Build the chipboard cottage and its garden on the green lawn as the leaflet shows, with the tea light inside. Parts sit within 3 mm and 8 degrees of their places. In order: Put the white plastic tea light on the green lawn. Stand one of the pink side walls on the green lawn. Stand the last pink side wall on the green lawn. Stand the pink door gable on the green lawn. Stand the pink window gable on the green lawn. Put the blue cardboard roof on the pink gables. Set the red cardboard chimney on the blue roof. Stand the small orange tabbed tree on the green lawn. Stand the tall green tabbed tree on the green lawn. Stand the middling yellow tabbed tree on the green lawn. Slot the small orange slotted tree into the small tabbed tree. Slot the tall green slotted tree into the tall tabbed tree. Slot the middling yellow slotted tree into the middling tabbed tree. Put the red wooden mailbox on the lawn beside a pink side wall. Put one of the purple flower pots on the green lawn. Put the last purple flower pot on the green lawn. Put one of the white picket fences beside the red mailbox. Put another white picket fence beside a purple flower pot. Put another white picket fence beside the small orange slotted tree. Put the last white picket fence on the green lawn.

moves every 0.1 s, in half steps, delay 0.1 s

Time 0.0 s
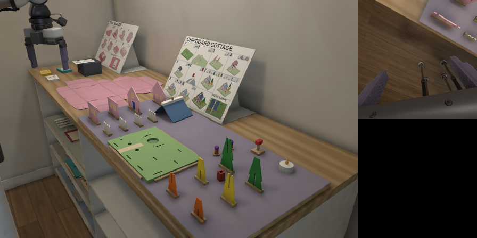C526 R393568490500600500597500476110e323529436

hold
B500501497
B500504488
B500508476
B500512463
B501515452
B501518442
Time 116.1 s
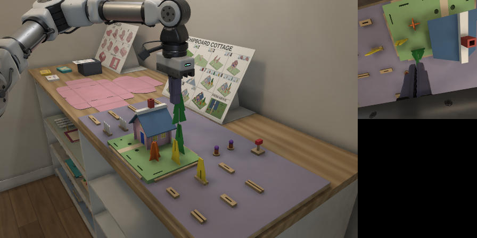C526 R500579436500600500441500581002e414524465

R499508498
R500508500
R500508500
R500508500
R500508500
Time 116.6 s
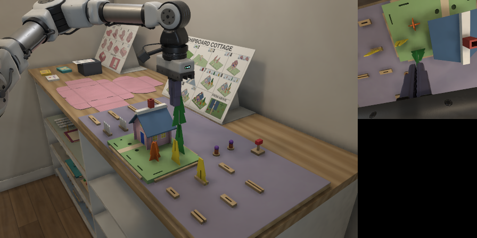C526 R500580436500600500441500581002e414524465

R500508500
hold
hold
R500500500
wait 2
R500510500
R500522500
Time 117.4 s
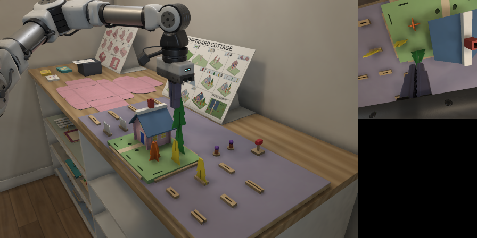C526 R500582436500600500441500581002e414525466

R500532500
R500536500499500498500
R499538498
R500538500
R500538500
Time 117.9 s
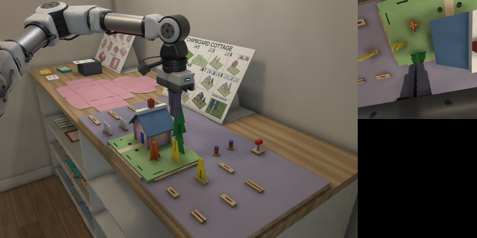C526 R500589436500600500441500581002e414528467

R500538500
R499538498
R499536498
R500530500
R500524500
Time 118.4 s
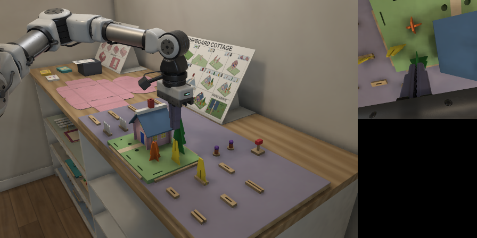C526 R500599436500600500441500581002e415533468

R500522500
R500524500
hold
R500524500
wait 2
R500516500
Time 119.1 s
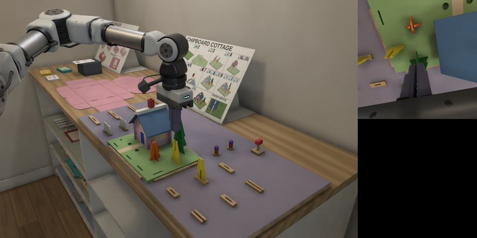C526 R500600436501600501441500581002e415533468

R500508500
R500500500
R500494500
R500494500
R500494500
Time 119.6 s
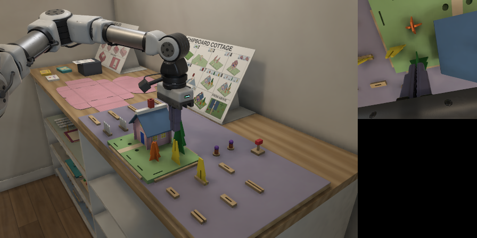C526 R500599436500600500441500581002e415533468

hold
hold
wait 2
R501500502
R501502502
R501504502
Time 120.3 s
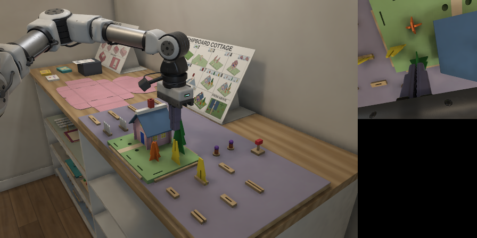C526 R500598436500600500441500581002e415532468

R500506500
R500508500
R500510500
R500510500
R500510500
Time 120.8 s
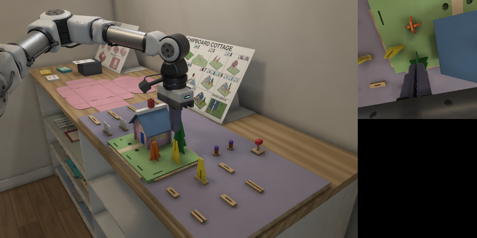C526 R500600436500600500441500581002e415533468

R500510500
R500510500
R500508500
R500506500
hold
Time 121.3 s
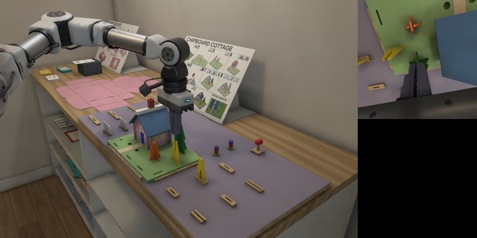C526 R500602436500600500441500581002e415534468

hold
R500502500500500500512
hold
hold
hold
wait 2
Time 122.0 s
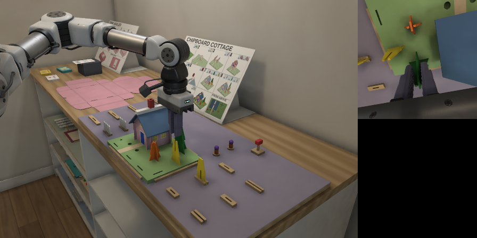C526 R500603436500600500441500581014e415534468

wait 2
R500488500
R500474500500500500508
R500452500
R501440497500506500500
R508452486500524500500
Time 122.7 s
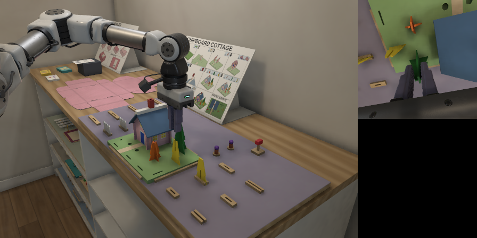C526 R500598436500600500441500581014e415532468

R515476473500542500500e524506498
R520498466500554500500e536518498
R520504463500558500500
R520506463500560500500
R519506461500560500500
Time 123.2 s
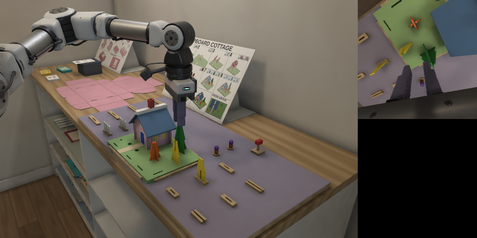C526 R503592430500600500472500596022e420532467

R520508463500560500500
R520506463500560500500
R520506463500558500500
R520506463500558500500
R520506463500560500500
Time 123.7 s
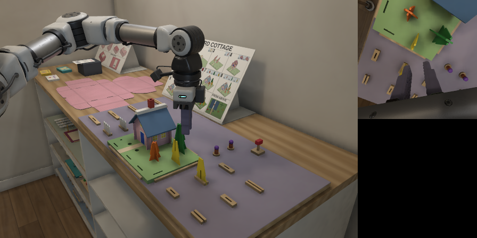C526 R508593420500600500524500597022e429535465

R520506463500560500500
R520506463500560500500
R520508463500558500500
R516516468500550500500
R514526476500538500500
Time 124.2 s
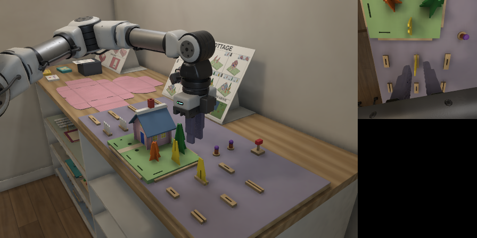C526 R513595411500600500569500573022e438537462

R508530486500522500500
R503528494
R499518498
hold
hold
